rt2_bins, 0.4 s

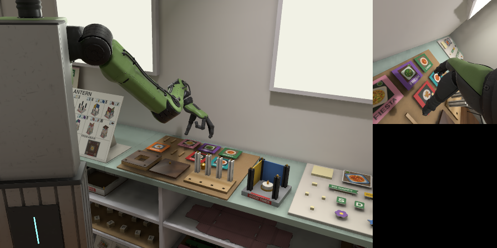R 392 -545 111, -19 7 -98, -39 -92 1, 95, tips 15 -8 124, 24 102 125, 7 101 126, -10 40 66. Base. Camera -994 -302 685, 93 -13 -35, -13 -99 1

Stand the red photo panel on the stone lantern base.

0 119 117 99 137 137 101 3 128 128 128 128 128 128 128 128 128 128 128 128 128 128 128
